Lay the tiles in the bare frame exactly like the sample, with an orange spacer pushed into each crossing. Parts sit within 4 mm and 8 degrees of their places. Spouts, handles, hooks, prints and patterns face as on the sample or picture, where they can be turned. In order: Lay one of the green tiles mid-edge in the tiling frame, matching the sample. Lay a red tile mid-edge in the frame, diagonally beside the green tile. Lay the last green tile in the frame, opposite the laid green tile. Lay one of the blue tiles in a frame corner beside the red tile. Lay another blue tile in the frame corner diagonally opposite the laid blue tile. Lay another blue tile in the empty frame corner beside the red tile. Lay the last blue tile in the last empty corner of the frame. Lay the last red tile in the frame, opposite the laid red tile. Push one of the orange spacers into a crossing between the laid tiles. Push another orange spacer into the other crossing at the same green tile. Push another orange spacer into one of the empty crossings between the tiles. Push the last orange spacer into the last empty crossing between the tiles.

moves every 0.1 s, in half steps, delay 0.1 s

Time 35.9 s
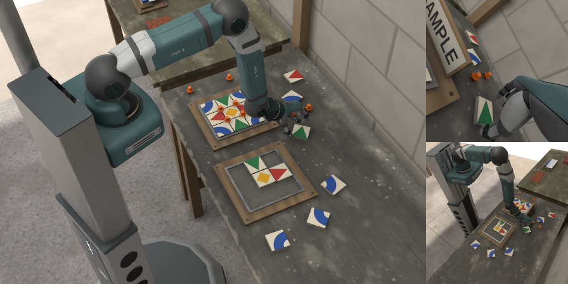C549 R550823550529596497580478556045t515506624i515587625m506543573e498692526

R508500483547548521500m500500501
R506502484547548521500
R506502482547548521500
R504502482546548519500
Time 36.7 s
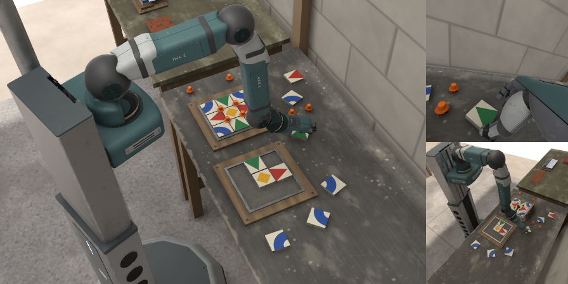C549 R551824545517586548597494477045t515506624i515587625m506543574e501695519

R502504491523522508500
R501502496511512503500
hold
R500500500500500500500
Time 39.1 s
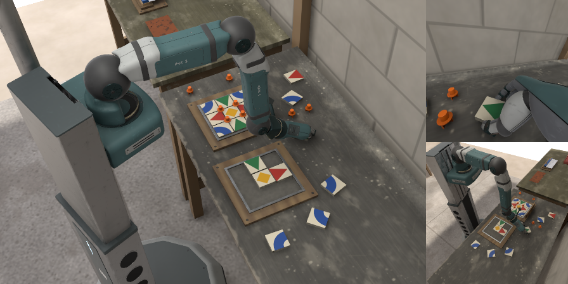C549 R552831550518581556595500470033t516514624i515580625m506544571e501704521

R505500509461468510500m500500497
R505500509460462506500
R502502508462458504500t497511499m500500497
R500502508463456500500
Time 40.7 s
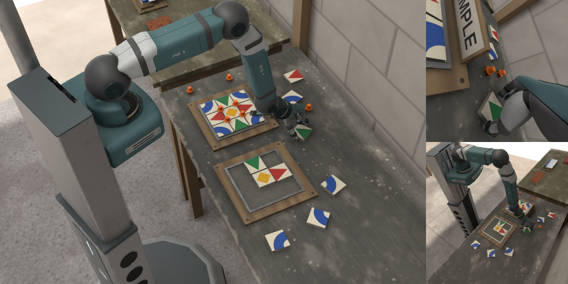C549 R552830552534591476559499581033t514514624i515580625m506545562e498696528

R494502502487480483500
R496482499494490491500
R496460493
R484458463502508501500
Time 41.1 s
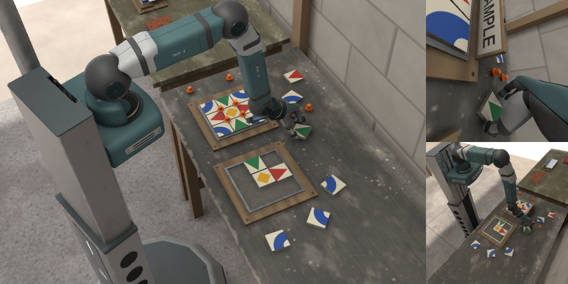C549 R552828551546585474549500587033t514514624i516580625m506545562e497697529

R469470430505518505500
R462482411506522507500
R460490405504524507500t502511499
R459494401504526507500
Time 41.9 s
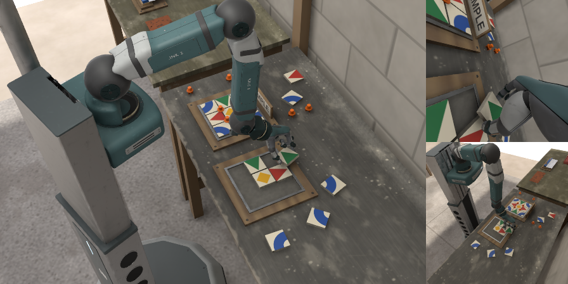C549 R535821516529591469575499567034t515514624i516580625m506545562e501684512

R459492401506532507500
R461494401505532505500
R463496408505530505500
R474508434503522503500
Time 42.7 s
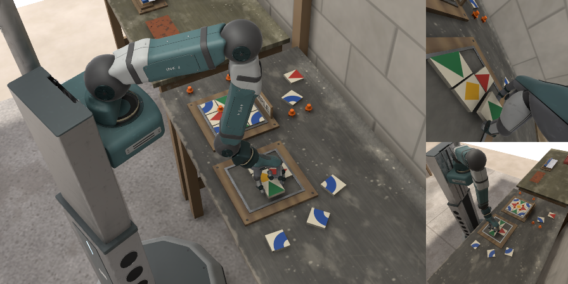C549 R523822489514594468592500539034t515514624i516580625m506545562e503684490

hold
R499514498
R499526498499500498500
R500524500
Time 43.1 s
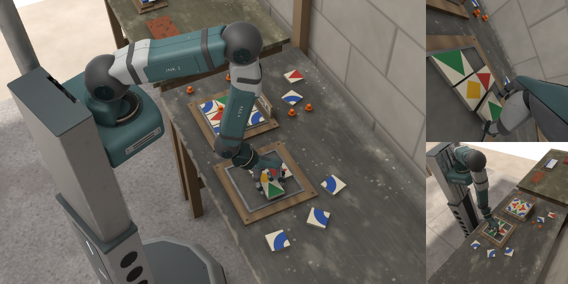C549 R522824488514594468592500539034t515514624i516580625m506545562e504685490

R500516500
R500510500
R501504498t501508499i500492499
Rt500503500i500497500
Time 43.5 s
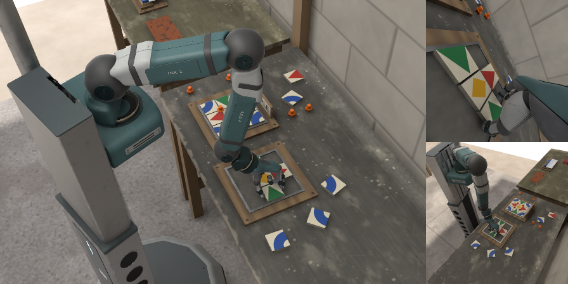C549 R523827488515594468592499539034t515514624i516580625m506545562e505690490

R502500499t500499500i500501500
Rt500497500i500503500
Rt500495500i500505500
hold
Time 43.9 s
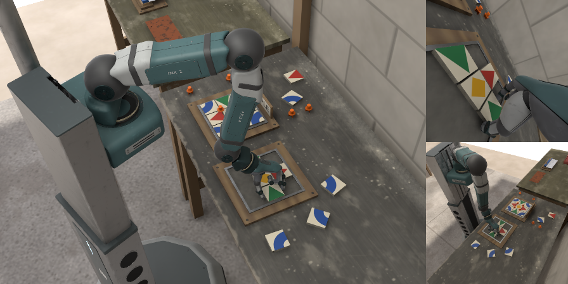C549 R523827488515594468592499539038t515511624i516583625m506545562e505690490

Ri500502500
R500496500t500497500i500502500m500499502
R500480500t500498500m500499506
R503462495502504499500m500500507
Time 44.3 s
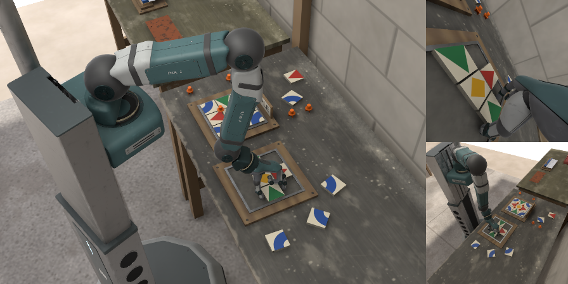C549 R523827488515594468592499539043t515507624i516586626m506544564e505690490

R525462477513522501500m500500506
R553472457525540502500i499501500m500500506
R569484442532552502500
R574492437533556501500m500500503
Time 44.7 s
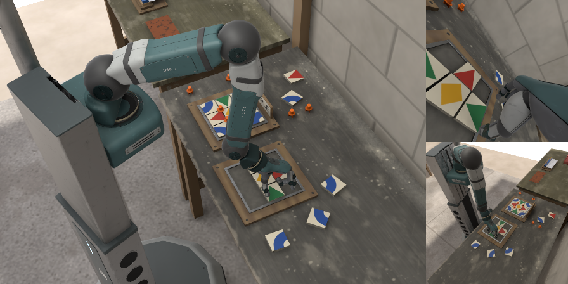C549 R532820480507598480599496514044t515506624i515587626m506543573e502680483

R575494432533556501500
R575496432533556499500
R573496433532554498500
R565500439530548496500
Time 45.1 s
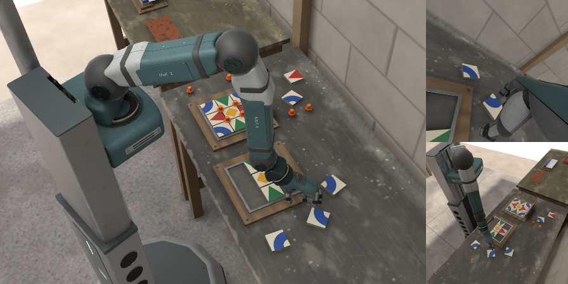C549 R546819469503600501597497476044t515506624i515587626m506544574e500680476

R542512462520532497500
R520524482508514500500
R507518494502504499500
R501506498
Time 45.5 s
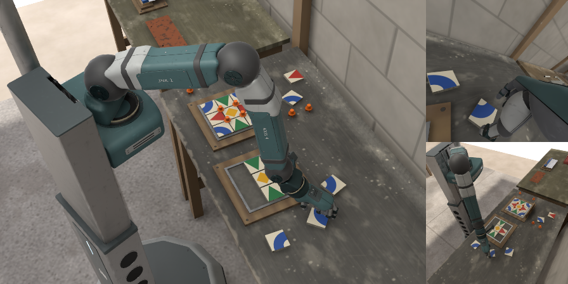C549 R555822462506599513590501457044t515506624i515587626m506544574e501686471

hold
hold
R499520504
R502538506500498500500
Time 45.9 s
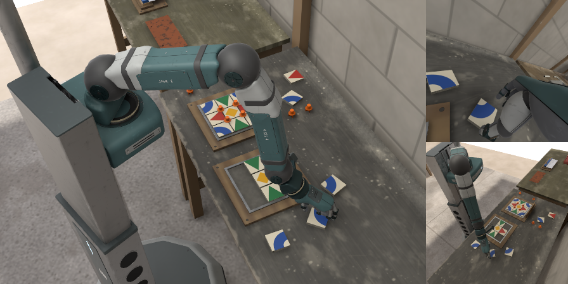C549 R555823462506599513590500457044t515506624i515587626m506544574e501686471

R503538505t500504500i500496500m500500499
R501530504500498500500m500500501
R501518502t500504500i500496500
Rt500504500i500496500m500500501
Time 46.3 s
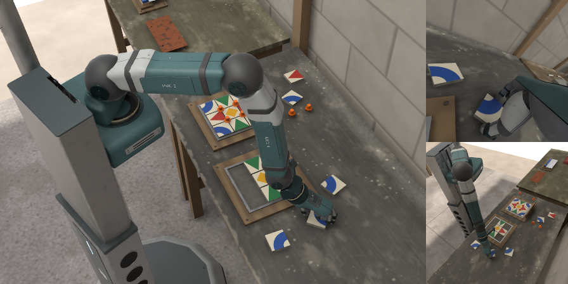C549 R555830463505599513591500458039t515509624i515584626m506543574e503693471

R500502500t500504500i500495500
Rt500504500
Rt500504500i500495500
Rt500501500i500498500
Rt500505500i501494500m500500498
R498504501t500509499i501491499m500500497
R498504501498498501500t500511499i501490499m500500497
R501504502492490502500t501512499i501489499m500500497
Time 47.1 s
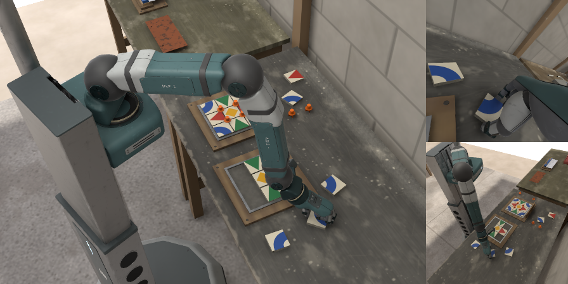C549 R555830463506599513591500458035t515512624i515579626m506544573e503694471

R501504504487480506500t500512499i501489499m500500497
R502504506479468508500m500500497
R502504506473460507500m500500497
R500504508469456506500
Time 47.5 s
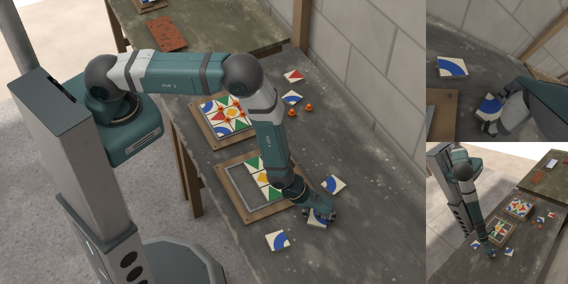C549 R555830463502600504596500471034t516513624i515579625m506544569e503693472

R498504509468454504500m500500497
R498504509467456501500
R498504507468458498500t498511499i501488498m500500497
R497506505475466498500
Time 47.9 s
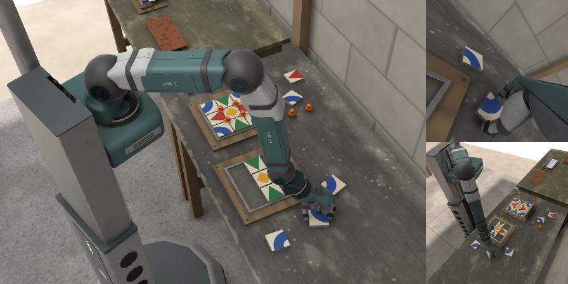C549 R555830464502598478600499507033t516513624i515579626m506544566e504693475

R497502505483478498500
R497480505491488498500m500501498
R495458514
R481456544503496497500
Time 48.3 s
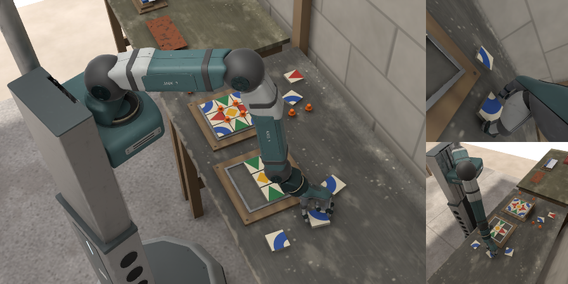C549 R555829465507595468598500521034t515513624i515579625m506544564e503692476

R465470578509496495500
R457482596511494495500
R457490601511492495500
R455490601512492497500
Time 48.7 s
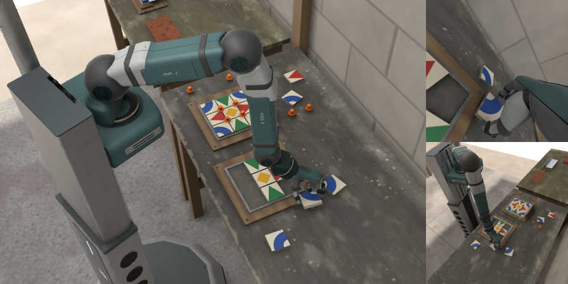C549 R548822479511596473597496524034t514513624i515579625m506545562e503684484

R455490603514492498500
R455492603514490498500
R455494603512488499500
R457492603512488499500
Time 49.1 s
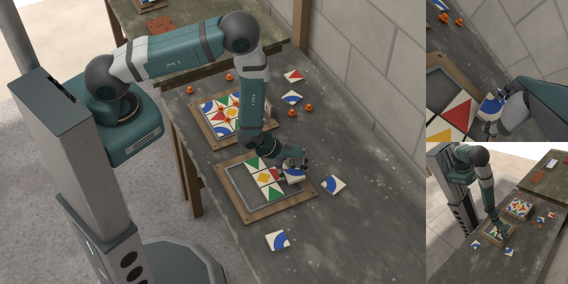C549 R538820504515598484595491531034t514513624i515579625m506545562e502682501

R459494596512488499500
R469506570510492499500
R482518542506496500500
R493514520
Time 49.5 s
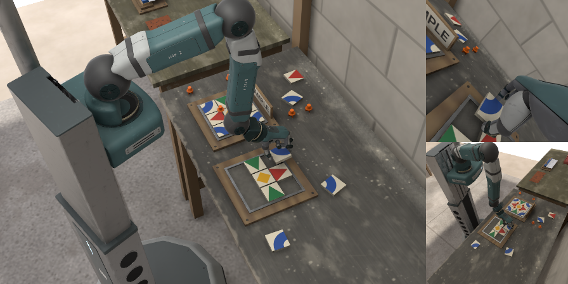C549 R531819520516598492592488537034t514513624i515579625m506545562e501682511

hold
Rt501512499i501489499
R500500500500500500500
R500502500
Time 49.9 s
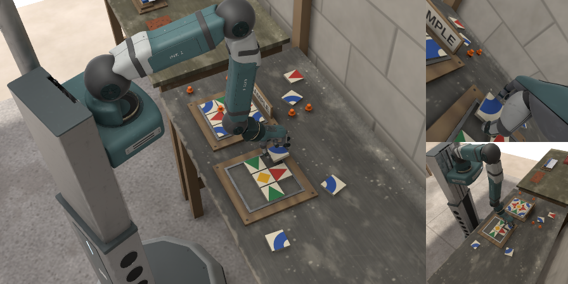C549 R530821523516599494592488537034t514513624i515579625m506545562e501684513

R502512499502502499500
R502522501504504499500
R500524500
R500518500
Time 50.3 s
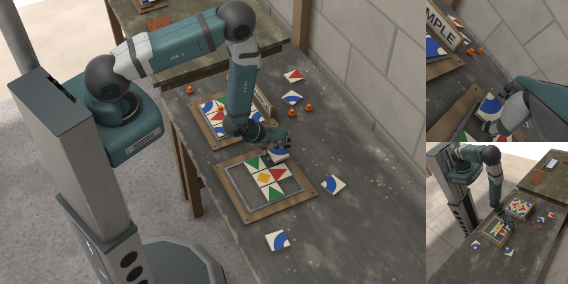C549 R530824523516599495592487536034t514513624i515579625m506545562e501687513

R500510500
Rt501509499i501491499
Rt500503500i500497500
Rt500499500i500501500
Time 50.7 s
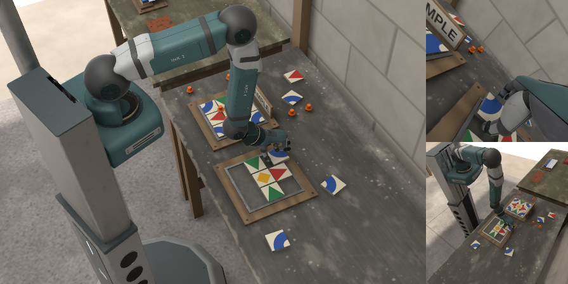C549 R530826523516599495592487536034t514513624i515579625m506545562e502690513

R498500501t500497500i500503500
R498500501499500502500t500494500i500505500
R500498500496500509500t500495500
R502494501494498516500t500496500i500502500
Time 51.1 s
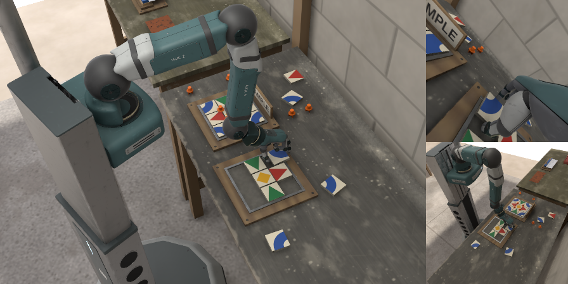C549 R530826523514599495593489536040t514509624i515584625m506545562e502688513

R503492503492498525500t500499500i500501500m500499504
R503492503491498527500t501501500m500498507
R496494499493498520500m500498507
R486498495497500511500m500500506
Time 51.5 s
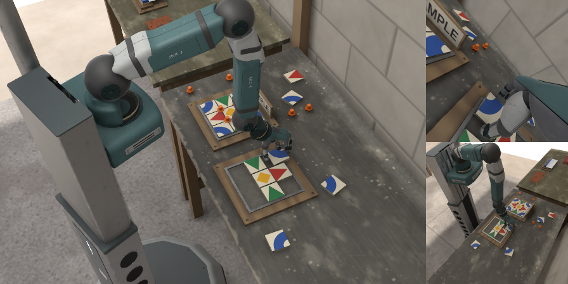C549 R530825523497599489592507538041t515508624i515585625m506543568e500682513

R482500494499500504500m500501505
R481500493
R483500492
R486502493
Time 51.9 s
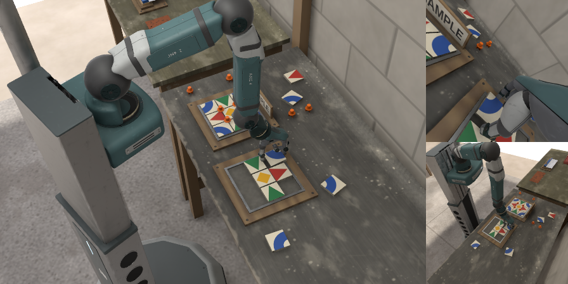C549 R526825522494599488592510538041t515508624i515585625m506543573e500681512

R491502496
hold
hold
hold
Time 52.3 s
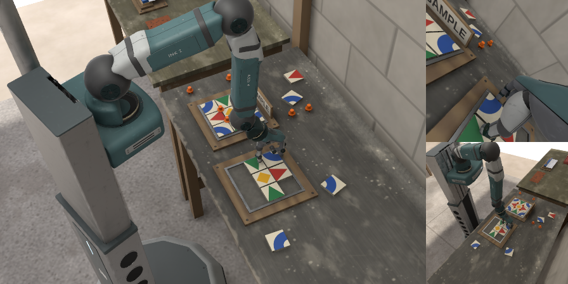C549 R524825521494599488592510538042t515508624i515585625m506544574e500682512

R502478501t500499500i501501500
R506458509500498500500t500498500i501502500
R514462538500492500500m500500501
R523478572501486498500i500501500
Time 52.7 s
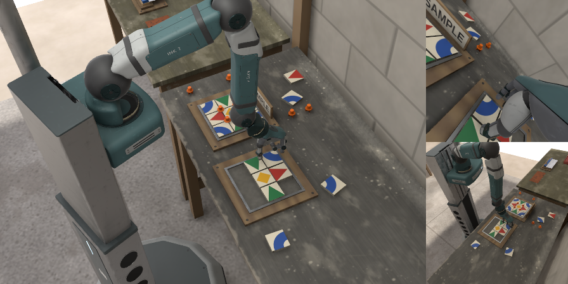C549 R525821522494599488592510538043t515507624i515586625m506544574e498677512

R531492593503484497500
R533498599503482497500
R531500599503484497500
R529498602503484497500
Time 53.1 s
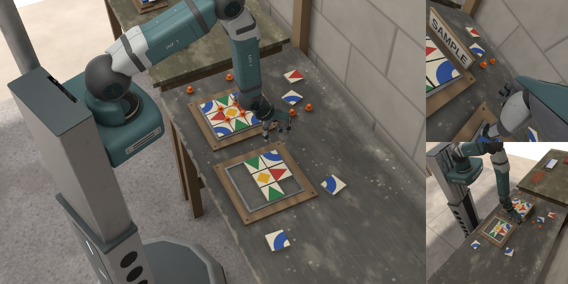C549 R532818542498599489586507550044t515506624i515587625m506544574e494677525

R531492601503486497500
R531484599503488497500
R530474596503488497500
R527472594503490497500
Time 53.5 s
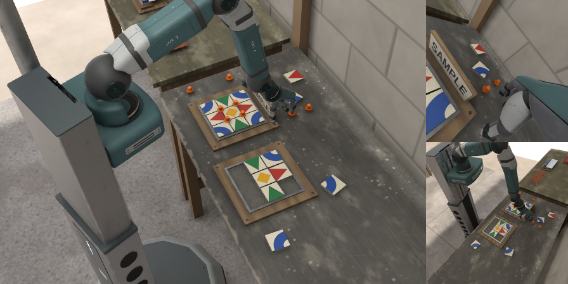C549 R538816561500600491581505558044t515506624i515587625m506544574e491679531

R527496594505490497500
R529524592503492497500
R529532592503492497500
R527524586503492497500
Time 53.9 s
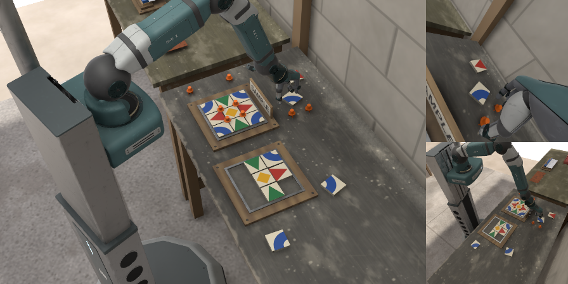C549 R545815581502600493577502564044t515506624i515587625m506544574e489685539

R517524557503496497500
R509530527
R503522510502500499500
hold
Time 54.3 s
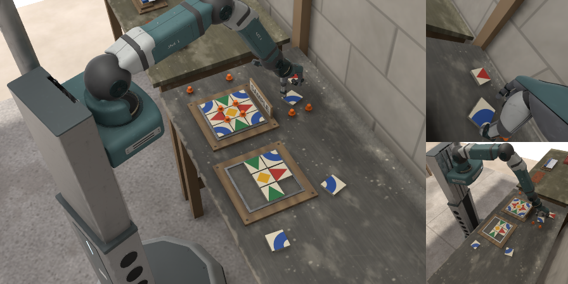C549 R549822594504600495574500567044t515506624i515587625m506544574e488697543

hold
hold
R501520498
R501538498
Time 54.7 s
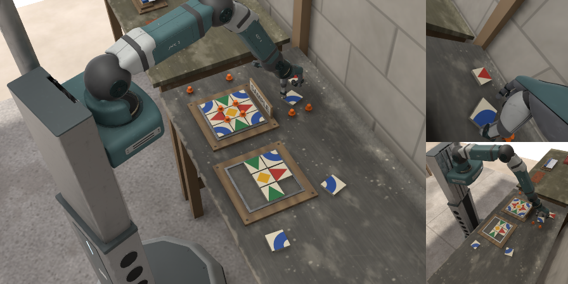C549 R549822594504600496574500567044t515506624i515587625m506544574e488697544

R501538498499498498500t500505500i500496500m500500499
R502528499m500500499
R502516499500500500500i500495500m500499500
R499508498t500504500i500495500m500500501
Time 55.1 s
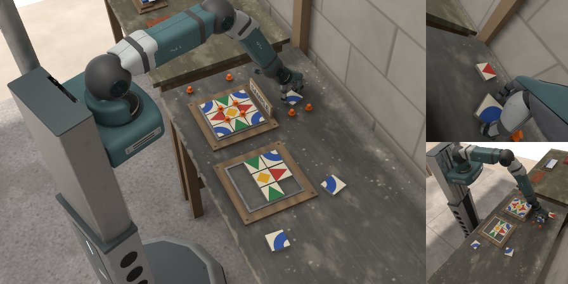C549 R550830594504600495574500567039t515510624i515584625m506544574e489705544

R500504500t500504500i500495500
Ri500495500
Rt500499500i500499500
Rt500503500i500496500m500500499
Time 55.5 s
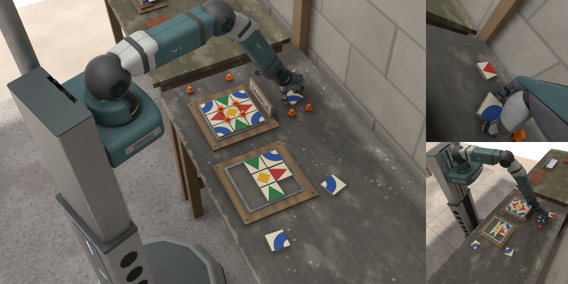C549 R550830594505600495574500567034t515513624i515580625m506544573e489705544

Rt501508499i501492499m500500497
Rt501511499i501489499
Rm500500497
R498502499495490495500t500511499i501488499m500500497
R496502501491480490500m500500497
R494504502485470483500m500500497
R494504502482462478500
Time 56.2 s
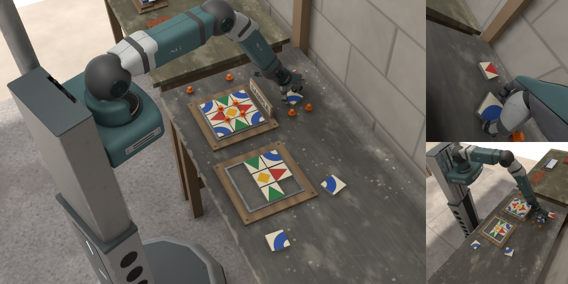C549 R549830594509599493569499572033t515514624i515580625m506544570e489705544

R494504502480458472500m500500497
R494504502482458470500
R492506500485460467500m500500497
R492506500487464466500
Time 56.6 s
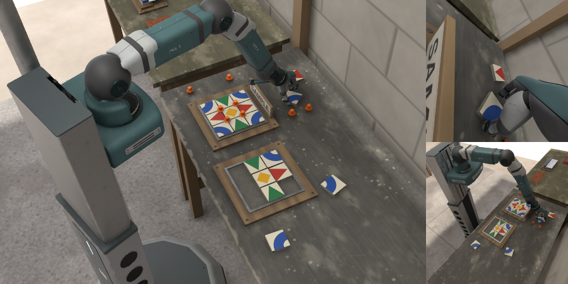C549 R549830594530594485545500589033t515514624i515580625m506544566e487705545

R494504500491474473500m500501498
R496500499493482481500
R498480499
R496456493
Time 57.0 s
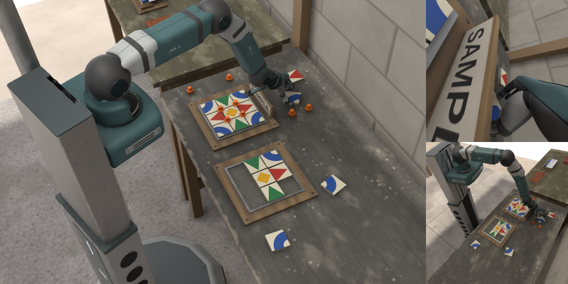C549 R549830594551585486526500597033t515514624i515580625m506545564e487705547

R486448462501504502500
R474448433499508504500
R471440421499510504500
R473434420499512504500
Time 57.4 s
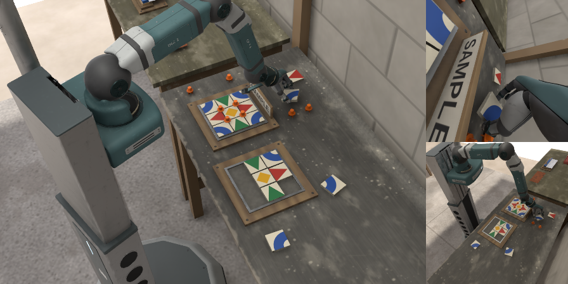C549 R544819584550585484529501596034t515514624i515580625m506545564e487688543

R470450417500512506500
R467472409498514507500
R468488403498516507500
R467502401500518506500
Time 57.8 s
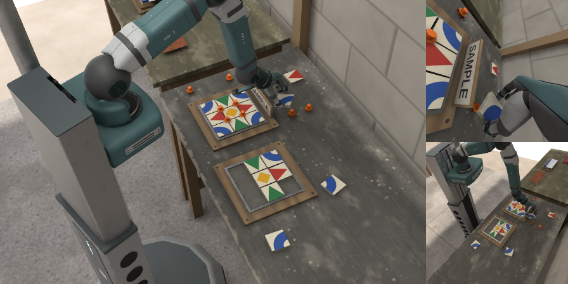C549 R538810569546587480536502593034t515514624i515580625m506545564e487677537

R469530407500516506500
R471554417500516506500
R471552415500518506500
R469536407500518506500
